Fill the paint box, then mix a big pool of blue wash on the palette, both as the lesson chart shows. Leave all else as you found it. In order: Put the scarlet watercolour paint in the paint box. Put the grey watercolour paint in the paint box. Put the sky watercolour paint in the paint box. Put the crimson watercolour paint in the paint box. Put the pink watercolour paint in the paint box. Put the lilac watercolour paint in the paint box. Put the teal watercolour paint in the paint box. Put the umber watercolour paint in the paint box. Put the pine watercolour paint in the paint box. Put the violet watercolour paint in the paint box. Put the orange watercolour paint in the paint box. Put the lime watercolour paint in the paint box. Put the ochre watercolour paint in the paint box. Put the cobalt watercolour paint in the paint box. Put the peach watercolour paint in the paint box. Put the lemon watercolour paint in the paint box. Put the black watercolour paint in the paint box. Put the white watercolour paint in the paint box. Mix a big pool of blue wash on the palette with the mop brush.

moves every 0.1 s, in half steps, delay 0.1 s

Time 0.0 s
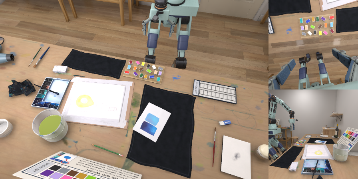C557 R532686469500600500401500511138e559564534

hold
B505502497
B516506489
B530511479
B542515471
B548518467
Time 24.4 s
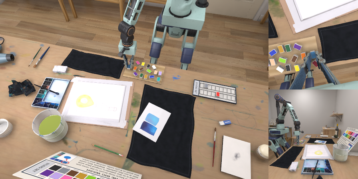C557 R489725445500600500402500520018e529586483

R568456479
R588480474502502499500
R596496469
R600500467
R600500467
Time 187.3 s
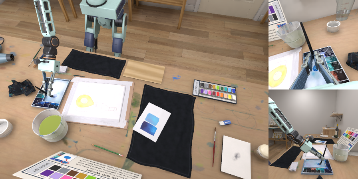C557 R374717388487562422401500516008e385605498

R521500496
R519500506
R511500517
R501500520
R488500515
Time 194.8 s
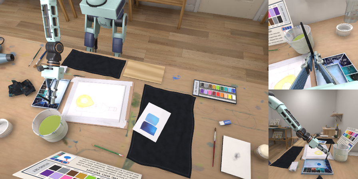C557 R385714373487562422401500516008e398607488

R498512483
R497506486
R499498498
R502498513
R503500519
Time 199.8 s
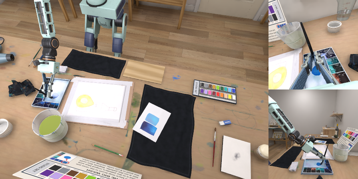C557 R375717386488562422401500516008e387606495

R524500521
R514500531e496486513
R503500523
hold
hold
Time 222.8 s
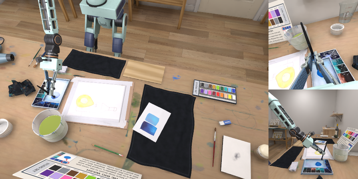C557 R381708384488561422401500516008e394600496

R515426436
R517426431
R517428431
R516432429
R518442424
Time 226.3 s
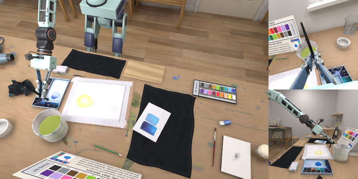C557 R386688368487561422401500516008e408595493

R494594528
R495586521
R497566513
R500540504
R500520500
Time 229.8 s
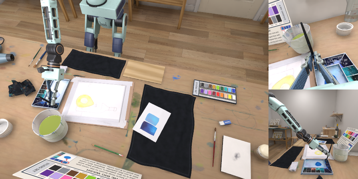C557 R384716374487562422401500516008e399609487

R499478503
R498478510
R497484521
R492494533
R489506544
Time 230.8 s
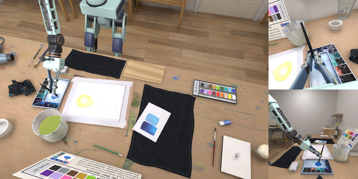C557 R380716393487561422401500516008e391601496

R459504503
R467500479
R483500462
R507500461
R529500469
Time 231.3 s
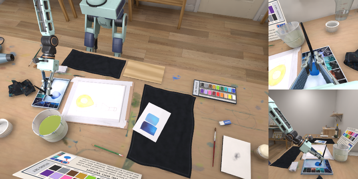C557 R373717389488562422401500516008e385604498

R541500493
R538500517
R522500534
R498500541
R476500532
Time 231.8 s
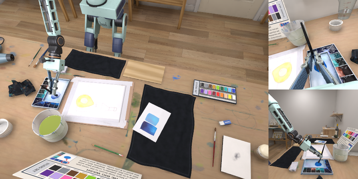C557 R381717391487561422401500516008e392602495

R460500514
R462500488
R473500469
R496500462
R520500463
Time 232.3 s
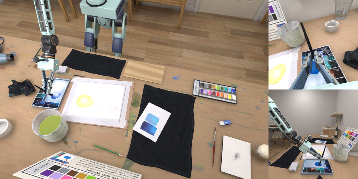C557 R373717391488562422401500516008e386603498

R536500482
R541500502
R528498506
hold
hold
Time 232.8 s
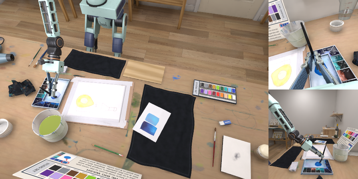C557 R381717387487561422401500516008e392603494

hold
hold
hold
R500486500
R502468495
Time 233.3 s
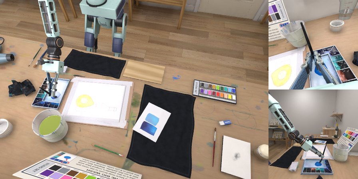C557 R381717387487562422401500516008e392603494

R505446479
R508432462
R511426447
R515424436
R515428432
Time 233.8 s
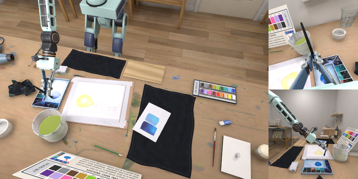C557 R382702380488562422401500516008e398597496

R517428431
R518434428
R516442425
R518460415
R520478407
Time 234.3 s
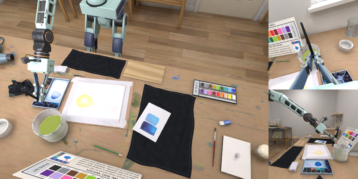C557 R387682357488562423401500516008e410598490

R520506407
R518528415
R511562443
R503588476
R498596492
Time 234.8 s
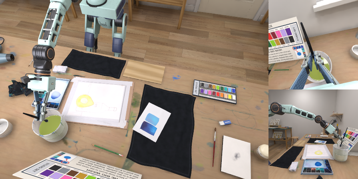C557 R392689337487562423401500516008e417623476

R497592499
R498572501
R498544501
R499518503
hold
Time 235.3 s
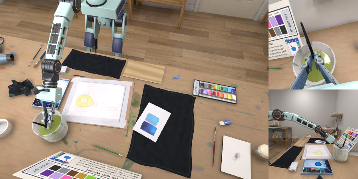C557 R392708337487561422401500516008e416636473

R500500500
hold
hold
R500498500
R500486500
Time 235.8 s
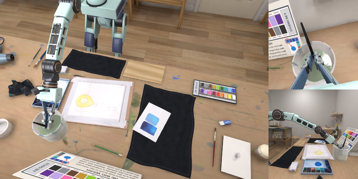C557 R392708337487561422401500516008e416636473

R500468500
R500438500
R501416502
R499404507
R497408517
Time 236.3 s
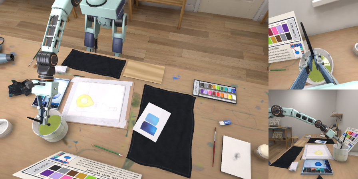C557 R392693337487561422401500516008e417628474

R490432547
R485462577
R482486594
R483504596
R485528590
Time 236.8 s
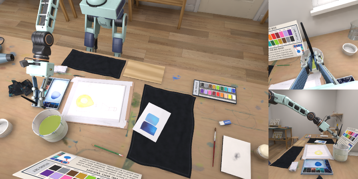C557 R389680355487561422401500516008e414602486

R486554579
R488578560
R492590542
R494594528
R496588520
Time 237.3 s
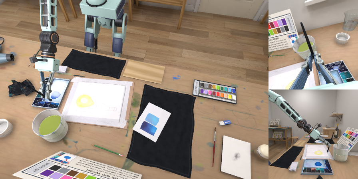C557 R385698372487561422401500516008e404597493

R497566513
R498542505
R501520502
hold
R500500500
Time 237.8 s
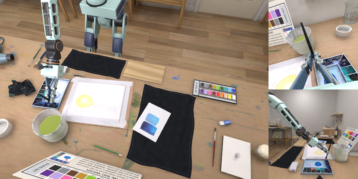C557 R385711374487561422401500516008e400604489

hold
R500502500
R500510500
R500518500
R497522495
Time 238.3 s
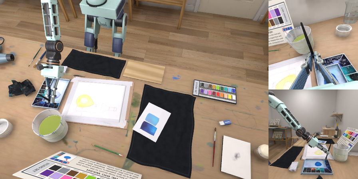C557 R385712374487562422401500516008e400605489

R497518486
R497510481
R499506485
R499498498
R502500513
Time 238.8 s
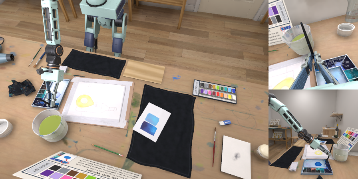C557 R384716371487562422401500516008e400610486

R503500519e492490511
R502500517e493492508
R500500504e498498501
R498500487e502506495
R496502479e503512492
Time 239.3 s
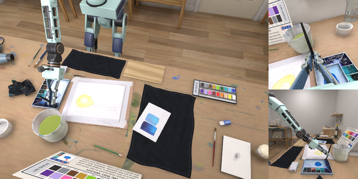C557 R385715374487562422401500516008e399608488

R497500481e504510494
R499498498e502502499
R503500514e498492505
R504500521e496488509
R502500517e496490506
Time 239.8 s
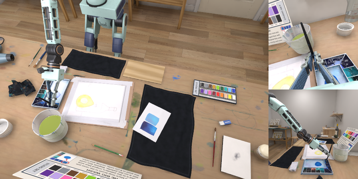C557 R385716373487561422401500516008e399609487

R501500502e498498501
R498500487e502508495
R496502479e505512493
R497500481e504510494
R499498498
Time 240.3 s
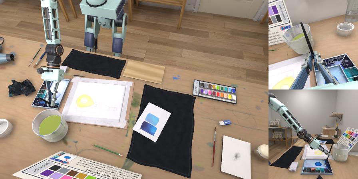C557 R384716371488562422401500516008e399609487

R503500514
R503500519
R502498517
R501488511
R502478504
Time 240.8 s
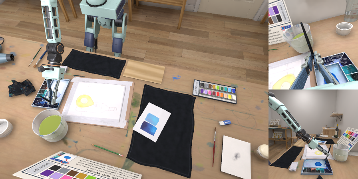C557 R385715374487561422401500516008e399608488

R500478509
R496482520
R492494533
R489506544
R489520555
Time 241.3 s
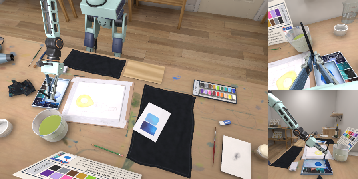C557 R384711380487561422401500516008e398602492

R488528564
R487524558
R481516543
R467508523
R459502503
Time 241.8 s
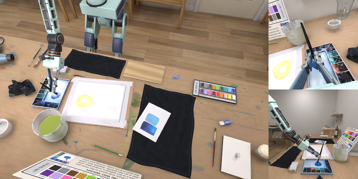C557 R379717394487561422401500516008e390600497

R467500479
R481500463
R508502462
R530500471
R539500494
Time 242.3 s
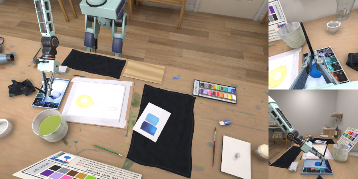C557 R375717388488562422401501516008e387604496

R537500515
R520500535
R500500540
R477500530
R462500514
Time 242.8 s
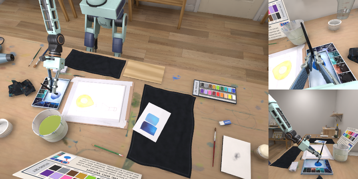C557 R380717394487562422401500516008e392601496

R462500490
R471500470
R495500460
R520500463
R536500482
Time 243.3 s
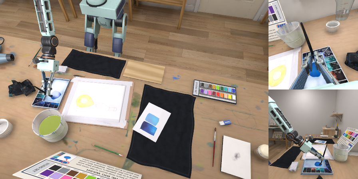C557 R374717388488562422401501516008e387604497

R541500502e529490487
R526500507e516492496
R510500502e506498499
hold
hold
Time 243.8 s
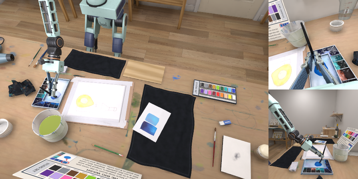C557 R381717388487562422401500516008e393603494

hold
hold
R500498500
R502486499
R503468496
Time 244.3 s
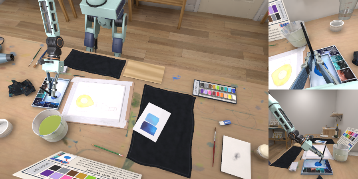C557 R381716388487562422401500516008e393603494

R505446479
R508430462
R511426447
R515428436
R515428432
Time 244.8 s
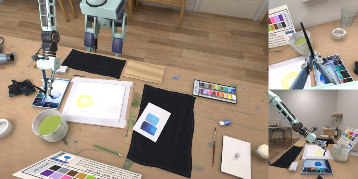C557 R383700378488562422401500516008e399596496

R515430432
R517432427
R517442422
R518460415
R520480407
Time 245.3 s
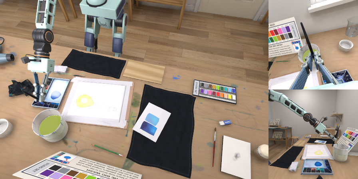C557 R387682357488562423401500516008e410598490

R520504407
R518528415
R510562444
R503588474
R500596491
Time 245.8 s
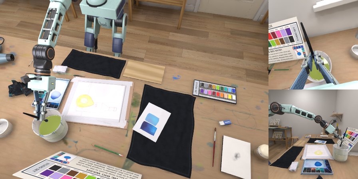C557 R392689337487562423401500516008e417623476

R499594498
R498572501
R499544503
R499518503
hold
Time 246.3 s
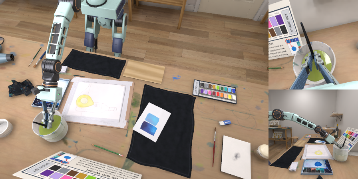C557 R392708337487561422401500516008e416635473

hold
hold
hold
R500498500
R500484500
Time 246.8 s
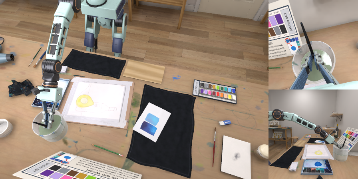C557 R392708337487561422401500516008e416636473

R500468500
R500440500
R501418502
R499404507
R497408517
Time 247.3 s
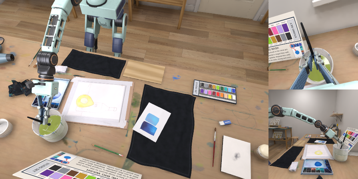C557 R392693337487561422401500516008e417628474

R489432546
R485460577
R482484594
R484504598
R485530590
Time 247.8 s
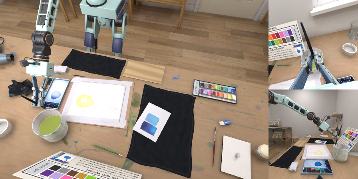C557 R389680355487561422401500516008e414602486

R486554579
R488578560
R491590540
R494594528
R496584520
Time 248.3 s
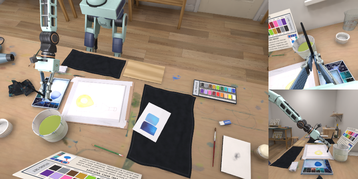C557 R385698372487561422401500516008e404597493

R499566512
R500544504
R500518500
R500504500
hold
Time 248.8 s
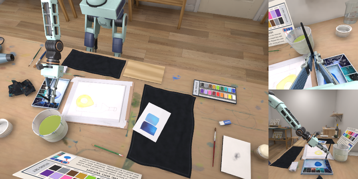C557 R385711374487561422401500516008e400604489

R500500500
R500502500
R498510501
R497520499
R498522492
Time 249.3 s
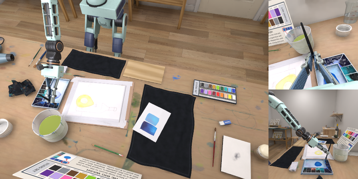C557 R385712374487562422401500516008e400605489

R498518487
R498512483
R499506485
R500498496
R502500513
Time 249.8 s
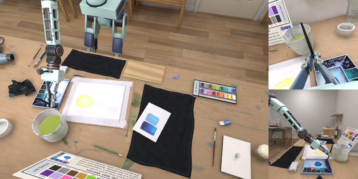C557 R384716371487562422401500516008e400610486

R502500521
R502498517
R501500502
R498502487
R497502481
